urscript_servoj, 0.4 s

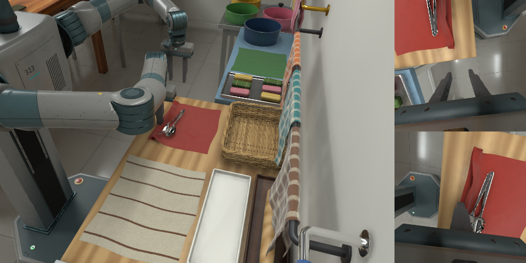R joints 91 -8 -98 99 90 -81 17, 430 183 833, 0 0 -100, 100 -1 0, 0. L joints 111 78 -111 128 93 -86 -41, 433 418 890, 0 -1 -100, -100 1 0, 51. Torso joints 624. Base. Camera 779 -694 1616, -16 73 -67, 97 24 3
servoj([1.5919, -0.1394, -1.7141, 1.7227, 1.5640, -1.4223, 0.2980]) # right
rq_move(255) # right
servoj([1.9314, 1.3554, -1.9453, 2.2372, 1.6184, -1.5038, -0.7131]) # left
rq_move(154) # left
set_torso([0.624])
set_base([0.000, 0.000, 0.0000])

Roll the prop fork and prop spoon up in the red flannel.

servoj([1.5898, -0.1452, -1.7159, 1.7450, 1.5591, -1.4219, 0.3268]) # right
servoj([1.9317, 1.3556, -1.9450, 2.2367, 1.6191, -1.5042, -0.7139]) # left
set_base([0.000, 0.000, -0.0003])
